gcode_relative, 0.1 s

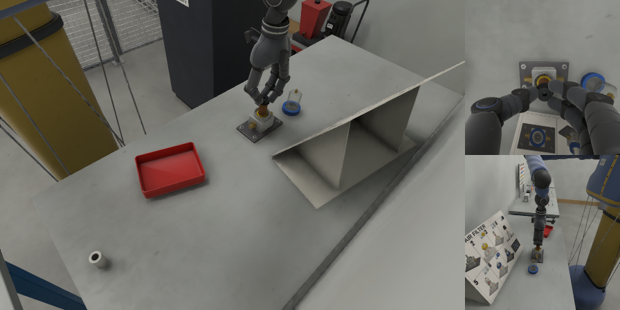R 659 193 122, 0 0 -100, 37 93 0, 14, tips 0 -18 177, 15 18 178, -15 19 178. Camera 854 -369 590, -28 56 -78, 87 49 4

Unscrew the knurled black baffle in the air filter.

G91 G1 X0.9 Y0.3 Z-0.1 A-0.1 B-0.2 C10.8 S0.0
M100 (thumb) 0.0 1.6 -1.1
M100 (index) 0.0 -0.9 -1.3
M100 (middle) 0.0 -1.0 -0.9
